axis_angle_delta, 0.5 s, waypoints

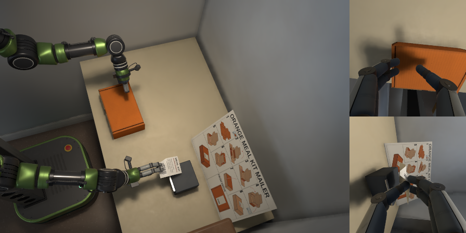R 561 -348 924, 99 -7 -15, 15 -1 99, 0, tips 0 -4 144, 12 7 146, -12 6 146. L 562 83 913, 0 2 -100, -4 -100 -2, 34, tips 0 26 146, 12 -25 146, -12 -25 146. Base. Camera 406 -577 2106, 24 33 -91, 91 -40 10

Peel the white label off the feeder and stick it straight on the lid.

right position: -3.1 13.6 0.4; rotation: -0.11 -0.42 0.90 1.1; gripper: 0.0; thumb: 0.0 2.7 -1.9; index: 0.0 -1.9 -0.9; middle: 0.0 -2.3 -1.3
left position: 0.0 0.0 0.0; gripper: 3.4; thumb: 0.0 0.0 0.0; index: 0.0 0.0 0.0; middle: 0.0 0.0 0.0
